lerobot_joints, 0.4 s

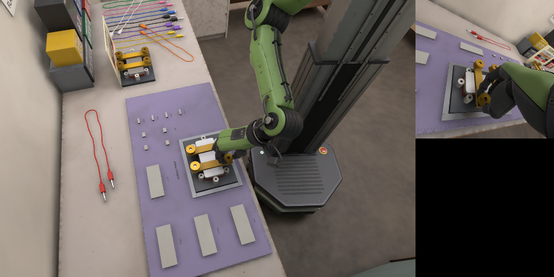R joints -16 35 98 -94 112, 282 -458 69, 0 1 -100, -27 -96 -1, 13, tips 4 34 122, 27 58 124, 4 65 125, -10 43 56. Torso joints 921. Base. Camera 602 -535 728, -51 2 -86, 3 100 1
{"j1.pos": -16.5, "j2.pos": 34.7, "j3.pos": 98.1, "j4.pos": -93.8, "j5.pos": 112.0, "grip.pos": 13, "thumb_x.pos": 4.3, "thumb_y.pos": 34.0, "thumb_z.pos": 122.3, "index_x.pos": 27.0, "index_y.pos": 58.5, "index_z.pos": 123.8, "middle_x.pos": 3.8, "middle_y.pos": 64.7, "middle_z.pos": 125.2, "ring_x.pos": -10.2, "ring_y.pos": 43.4, "ring_z.pos": 55.7, "t1.pos": 921.5, "forward.pos": 0.0, "left.pos": 0.0, "turn_left.pos": 0.0}

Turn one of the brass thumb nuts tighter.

{"j1.pos": -16.6, "j2.pos": 34.7, "j3.pos": 98.0, "j4.pos": -94.2, "j5.pos": 112.1, "grip.pos": 0, "thumb_x.pos": 28.3, "thumb_y.pos": 74.0, "thumb_z.pos": 100.3, "index_x.pos": 20.0, "index_y.pos": 42.5, "index_z.pos": 115.8, "middle_x.pos": 5.2, "middle_y.pos": 42.3, "middle_z.pos": 114.0, "ring_x.pos": -10.1, "ring_y.pos": 43.4, "ring_z.pos": 55.7, "t1.pos": 921.6, "forward.pos": -0.1, "left.pos": 0.0, "turn_left.pos": -0.1}
